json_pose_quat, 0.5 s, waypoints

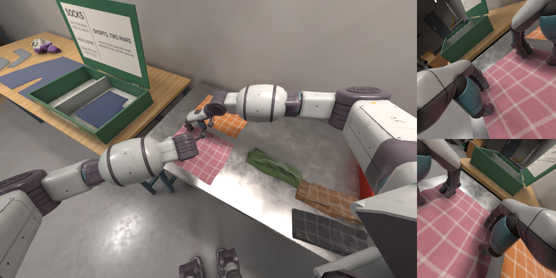R 685 -81 20, 0 1 -100, 60 80 1, 48, tips 21 23 153, 30 92 154, 6 92 154. L 556 45 20, 1 0 -100, -80 -60 -1, 47, tips 21 -24 153, 30 -91 155, 6 -92 155. Base. Head -14 54. Camera 162 -18 673, 56 -14 -81, -25 -97 0
{"right": {"position": [0.685, -0.081, 0.020], "rotation": [0.001, -0.316, -0.949, -0.004], "gripper": 0.048, "thumb": [0.021, 0.023, 0.153], "index": [0.030, 0.092, 0.154], "middle": [0.006, 0.092, 0.154]}, "left": {"position": [0.556, 0.045, 0.020], "rotation": [0.003, -0.895, 0.446, -0.001], "gripper": 0.047, "thumb": [0.021, -0.024, 0.153], "index": [0.030, -0.091, 0.155], "middle": [0.006, -0.092, 0.155]}, "base": [0.000, 0.000, 0.000], "head": [-0.250, 0.951]}

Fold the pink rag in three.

{"right": {"position": [0.686, -0.081, 0.017], "rotation": [0.001, -0.316, -0.949, -0.006], "gripper": 0.013, "thumb": [0.023, 0.046, 0.150], "index": [0.030, 0.077, 0.152], "middle": [0.006, 0.083, 0.153]}, "left": {"position": [0.557, 0.046, 0.018], "rotation": [0.006, -0.895, 0.445, -0.002], "gripper": 0.017, "thumb": [0.022, -0.042, 0.151], "index": [0.030, -0.079, 0.153], "middle": [0.006, -0.083, 0.153]}, "head": [-0.248, 0.951]}
